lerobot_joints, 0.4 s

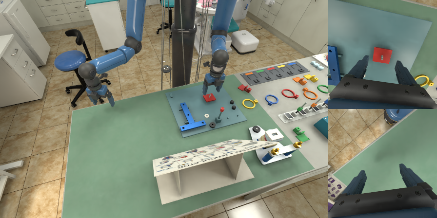R joints 24 15 88 0 -103 -24, 492 -396 86, 0 0 -100, 0 100 0, 94. L joints -4 -17 123 0 -105 28, 323 201 80, 0 0 -100, -41 91 0, 75. Torso joints 789. Base. Camera 1016 54 761, -61 -13 -79, -15 99 -4
{"right_j1.pos": 23.7, "right_j2.pos": 15.4, "right_j3.pos": 87.7, "right_j4.pos": 0.0, "right_j5.pos": -103.2, "right_j6.pos": -23.7, "right_grip.pos": 100, "left_j1.pos": -3.7, "left_j2.pos": -17.4, "left_j3.pos": 122.5, "left_j4.pos": -0.1, "left_j5.pos": -105.1, "left_j6.pos": 27.9, "left_grip.pos": 80, "t1.pos": 789.3, "forward.pos": 0.0, "left.pos": 0.0, "turn_left.pos": 0.0}

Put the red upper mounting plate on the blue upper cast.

{"right_j1.pos": 23.7, "right_j2.pos": 15.5, "right_j3.pos": 87.7, "right_j4.pos": 0.0, "right_j5.pos": -103.2, "right_j6.pos": -23.7, "right_grip.pos": 100, "left_j1.pos": -3.8, "left_j2.pos": -17.8, "left_j3.pos": 118.8, "left_j4.pos": 0.0, "left_j5.pos": -101.0, "left_j6.pos": 28.0, "left_grip.pos": 80, "t1.pos": 789.2, "forward.pos": 0.1, "left.pos": -0.2, "turn_left.pos": 0.0}
